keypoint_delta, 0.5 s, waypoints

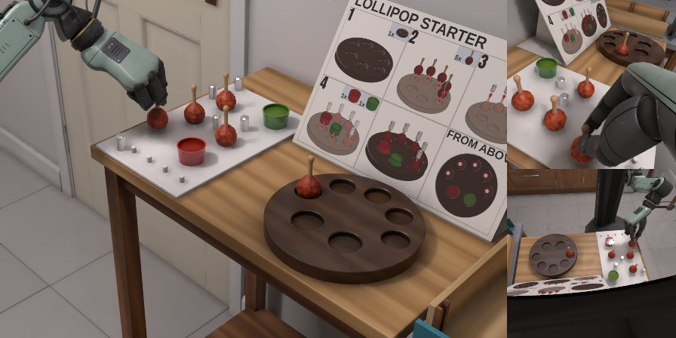R -168 682 1255, 26 90 35, 80 0 -60, 0, tips 19 42 148, 22 64 151, 8 52 83, -13 49 73. Camera 1602, 1 56 83, 100 -2 0

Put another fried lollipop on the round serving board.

R556460454507500496505500493t501507498i501492498m500501495r500501496
